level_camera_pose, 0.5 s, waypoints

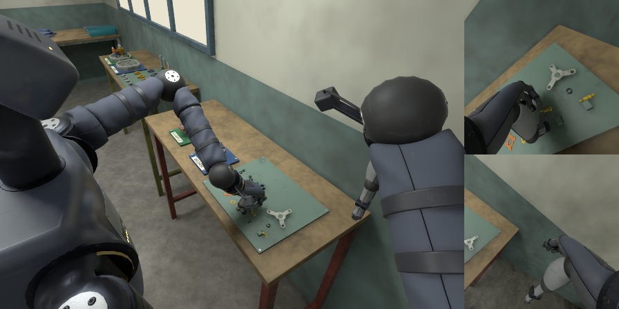R 248 316 303, 0 100 0, 83 0 56, 96, tips 15 -12 123, 21 106 124, 4 106 125, -13 107 122, -28 104 102. L 65 661 578, 0 100 0, -83 0 -56, 6, tips 17 -32 106, 18 -62 108, 6 -43 74, -10 -40 66, -21 -39 59. Base. Camera 672, 0 60 80, 100 0 0
R562579326500600500583500556096t500500500i500500500m500500500r500500500l500500500 L516665394500600500417500444006t500500500i500500500m500500500r500500500l500500500 B500500500

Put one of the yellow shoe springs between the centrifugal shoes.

L517669394500600500417500444006t500501499i499500499
